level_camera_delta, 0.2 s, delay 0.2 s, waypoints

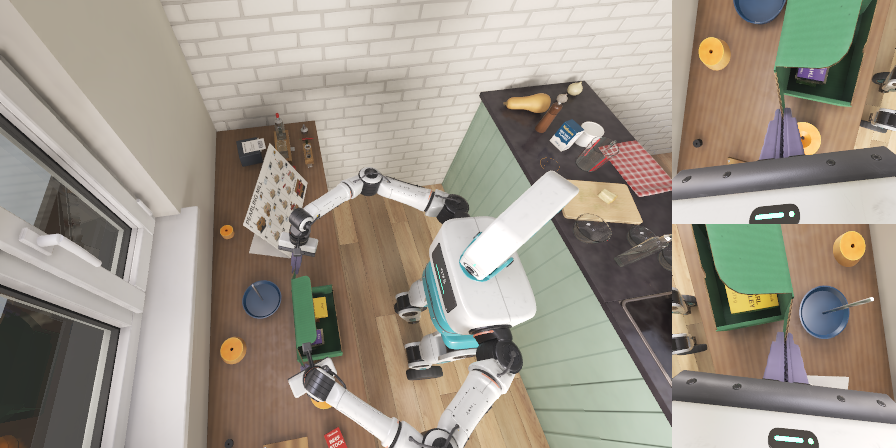R -148 1123 446, -15 95 -29, -98 -10 19, 2. L -95 1122 105, -23 95 22, 87 10 48, 2. Base. Camera 1306, 0 87 50, 100 0 0

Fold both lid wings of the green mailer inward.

R512499496497527499498 L513499510503473500498 B500500500
